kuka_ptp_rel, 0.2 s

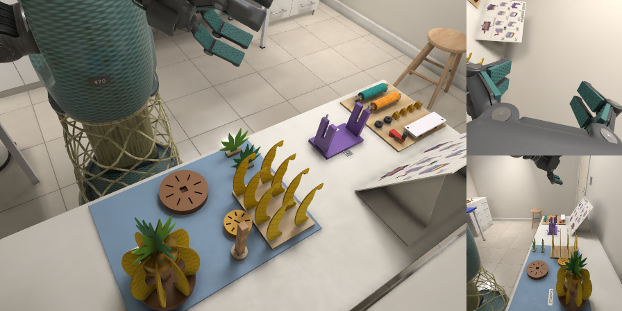R joints 157 14 50 106 53 2 43, 697 231 542, 56 76 -32, 60 -11 79, 112. Torso joints 532. Camera 1047 52 760, -59 27 -76, 36 93 5

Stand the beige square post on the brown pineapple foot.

PTP_REL {A1 0.31, A2 -1.35, A3 0.50, A4 0.15, A5 7.74, A6 8.75, A7 2.45}
